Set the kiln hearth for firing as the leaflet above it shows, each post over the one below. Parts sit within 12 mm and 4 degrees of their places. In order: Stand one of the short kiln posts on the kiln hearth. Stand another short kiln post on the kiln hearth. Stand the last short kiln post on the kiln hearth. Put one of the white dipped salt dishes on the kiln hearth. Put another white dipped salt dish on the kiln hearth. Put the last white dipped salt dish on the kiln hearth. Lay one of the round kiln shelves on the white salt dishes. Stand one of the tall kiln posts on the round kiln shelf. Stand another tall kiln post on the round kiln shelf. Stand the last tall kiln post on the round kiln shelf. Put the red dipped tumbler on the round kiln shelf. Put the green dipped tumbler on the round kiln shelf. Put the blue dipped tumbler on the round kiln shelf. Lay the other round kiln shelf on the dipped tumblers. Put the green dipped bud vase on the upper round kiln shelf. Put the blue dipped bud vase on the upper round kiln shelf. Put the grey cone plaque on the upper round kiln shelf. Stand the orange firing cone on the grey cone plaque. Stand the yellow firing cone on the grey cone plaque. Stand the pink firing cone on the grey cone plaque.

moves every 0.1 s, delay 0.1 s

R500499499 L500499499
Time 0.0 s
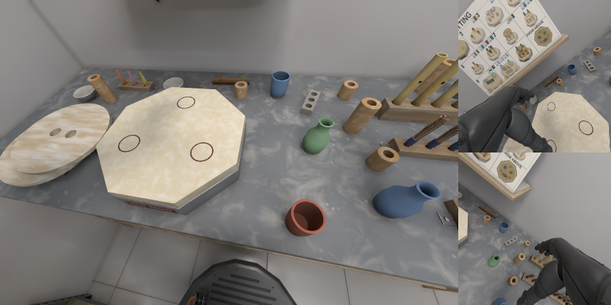C556 R560501291500600500517500599096t515488623i521606624m504606625r487607622l472604602e612495231 L464499305500600500483500401096t515512623i521394624m504394625r487393622l472396602e395494269

hold
Li501500500r500511501l500502501
Li502500500m501500500r500542494l502524507
Lm502500500r502564467l506554496
Li502500500r503552448l507562468
Lr502523455l504538454
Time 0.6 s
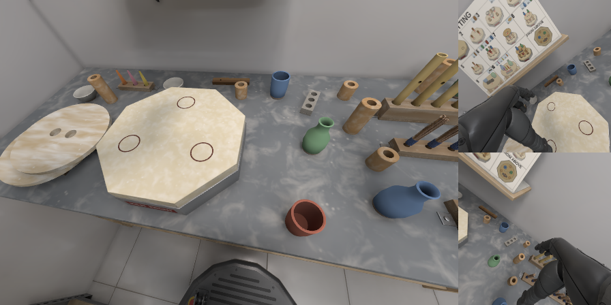C556 R560501291500600500517500599096t515488623i521606624m504606625r487607622l472604602e612495231 L464499305500600500483500401096t515512623i523395624m505394625r488436614l474422609e395494269

Lr501503475l502512463
Ll500499483
Lr500500498
Lr500500498 B499497501
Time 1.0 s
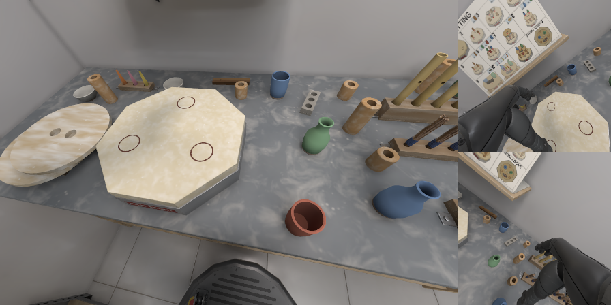C556 R560501291500600500517500599096t515488623i521606624m504606625r487607622l472604602e612495231 L464499305500600500483500401096t515512623i524395624m506394625r490460568l478461562e395494269

Lr500500499 B498490504
Ll501500499 B496480508
B494469513
B492459516
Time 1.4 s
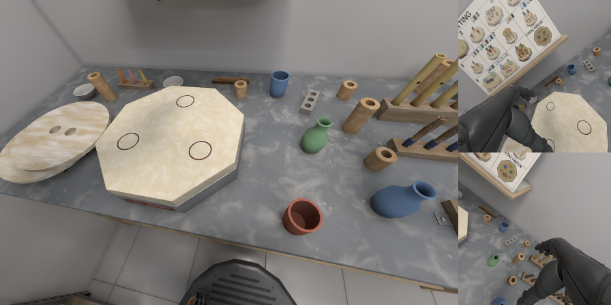C556 R560501291501600500517500599096t515488623i521606624m504606625r487607622l472604602e613495231 L464499305501600500483500401096t515512623i524395624m506394625r490460566l478461560e396494269

B490451519
B489445522
B489439525
B488436526
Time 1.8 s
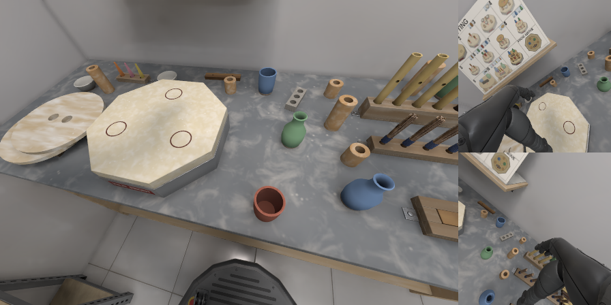C556 R561501291500600500517500599096t515488623i521606624m504606625r487607622l472604602e613495231 L464499305500600500483500401096t515512623i524395624m506394625r490460566l479461560e395494269

B488433526
B487433527
B488435526
B488437525
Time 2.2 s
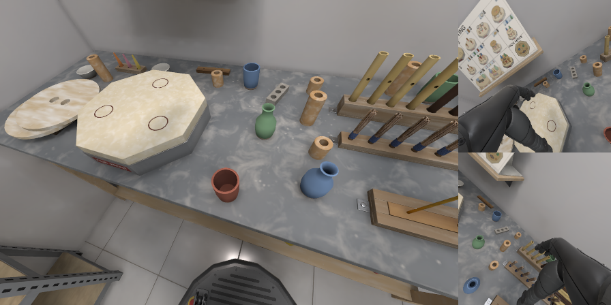C556 R560501291500600500517500599096t515488623i521606624m504606625r487607622l472604602e612495231 L464499305500600500483500401096t515512623i524395624m506394625r490460566l479461560e394494269

B489441524
B490447522
B491456518
B493464514
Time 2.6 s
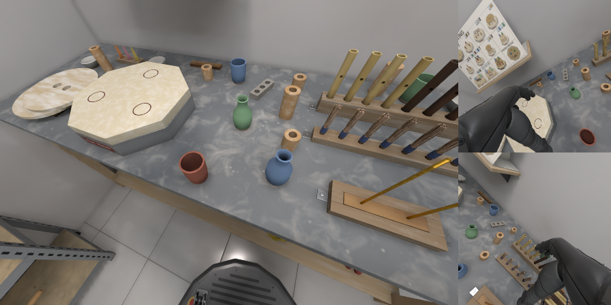C556 R560501291500600500517500599096t515488623i521606624m504606625r487607622l472604602e614495231 L464499305500600500483500401096t515512623i524395624m506394625r490460566l479461560e396494268

B495473511
B497483507
hold
hold
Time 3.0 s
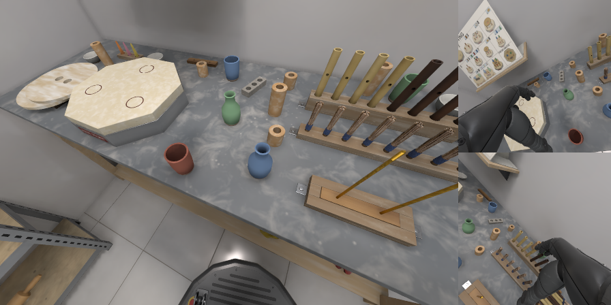C556 R560501291500600500517500599096t515488623i521606624m504606625r487607622l472604602e611495232 L463499305500600500483500401096t515512623i524395624m506394625r490460566l479461560e394495269

hold
hold
hold
hold
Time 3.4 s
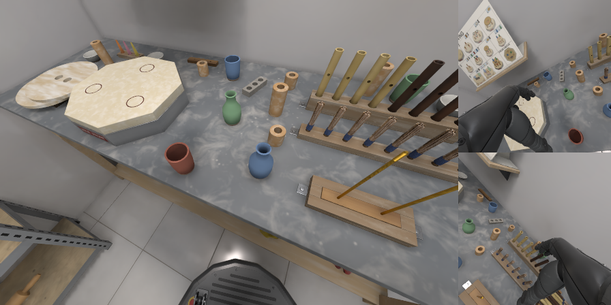C556 R560501291500600500517500599096t515488623i521606624m504606625r487607622l472604602e612495231 L464499305500600500483500401096t515512623i524395624m506394625r490460566l479461560e395494269

hold
hold
L505506500500503500500t500497501i500506501m500503500
L513514501500506500500t500492501i500511501m500508500
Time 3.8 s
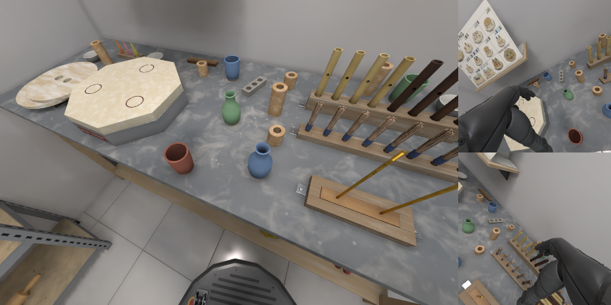C556 R560501291500600500517500599096t515488623i521606624m504606625r487607622l472604602e612495231 L464499305500600500483500401096t515512623i524395624m506394625r490460566l479461560e395494269

L523525503500508500500t500488501i500514501m500512500
L530532505500508500500t500489500i500512500m500512500
L535538506500508500500t500489500i500504500m500512500
L538541506500509500500t500494500i500504500m500505500e513509518
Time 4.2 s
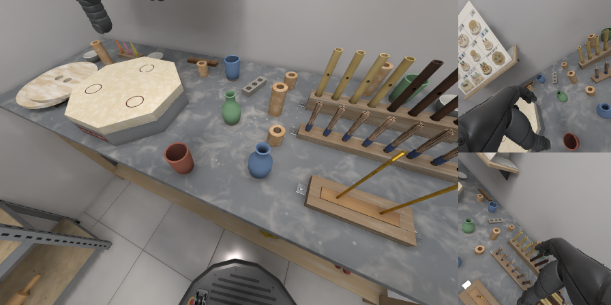C556 R560501291500600500517500599096t515488623i521606624m504606625r487607622l472604602e612495231 L472508307500600500474500403078t515501624i524409626m506405625r490460566l479461560e396497273

L539541505500509499500t500494500i500504500m500505500
L538541505501509499500t500495500i500502500m500501500
L538541506501508499500t500485500i499506500m500507500r500500498l500500498
L538541506500508500500t500498500i500501500m500501500r500500499l500501500
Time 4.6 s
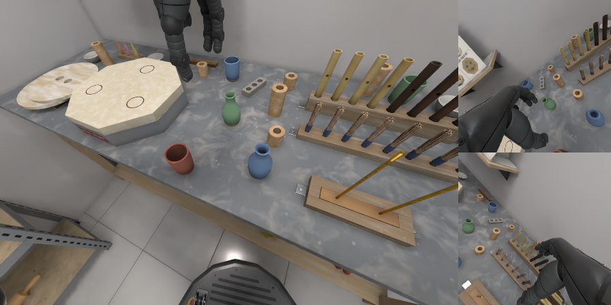C556 R560501291500600500517500599096t515488623i521606624m504606625r487607622l472604602e612496231 L485523309500600500464500407066t515494624i524414626m506412625r490460566l479461560e402501281

L538540506500508500500t500502500m501501500r500500501l500500501e525511519
L539541505500509499500r500500501l500500501e526512518
L539540506500509499500
L538540506500508499500
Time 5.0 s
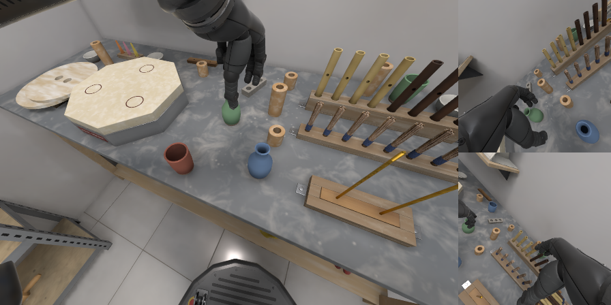C556 R560501291500600500517500598096t515488623i521606624m504606625r487607622l472604602e612495231 L502542312500600500452499412060t515490624i524415626m507415625r490460566l479461560e412506289

L536539506501508499500
L533538505501509499500
L525531504501509500500
L516524503500507500500
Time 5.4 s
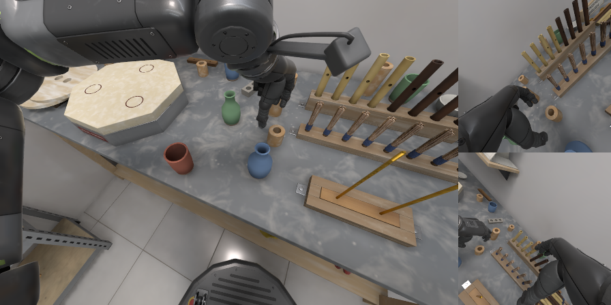C556 R560501291500600500517500599096t515488623i521606624m504606625r487607622l472604602e612495231 L517558315500600500442500419062t515491624i524415626m507415625r490460566l479461560e423513296

L507512501
L502504499500501499500
hold
hold
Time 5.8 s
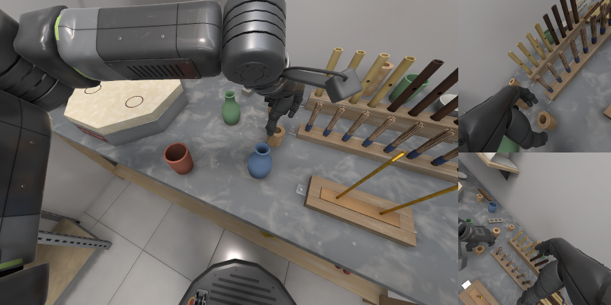C556 R560501291500600500517500599096t515488623i521606624m504606625r487607622l472604602e612495231 L522565316500600500437500423062t515491624i524415626m507415625r490460566l479461560e427517298

L499499500
hold
hold
L498498499
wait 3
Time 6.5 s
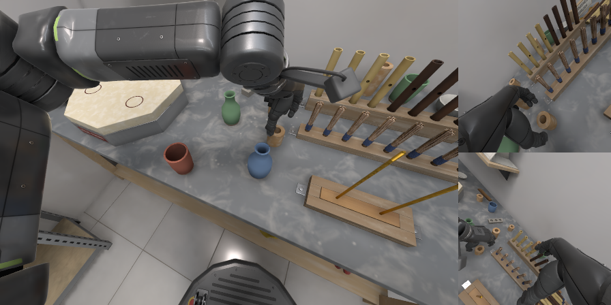C556 R560501291500600500517500599096t515488623i521606624m504606625r487607622l472604602e612495231 L522565316500600500437500423062t515491624i524415626m507415625r490460566l479461560e426518298

L499505500t500497500i500502500m500503500e500500500
L498511500t500495500i500504500m500505500
L498516500t500495500i500504500
L499517500500501500500t500495500i500505500m500505500
L499517500t500496500i500505500m500505500
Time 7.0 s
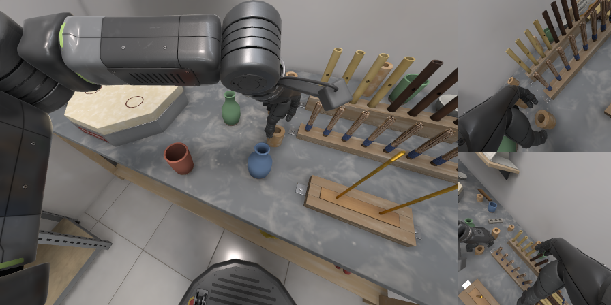C556 R560501291500600500517500599096t515488623i521606624m504606625r487607622l472604602e612495231 L521568316500600500437500422054t515488624i524418626m507419625r490460566l479461560e426519298

L499515499t500496500i500505500m500505500
L499509499t500496500i500505500m500505500
Lt500496500i500505500m500505500
Lt500496500i500506500m500505500
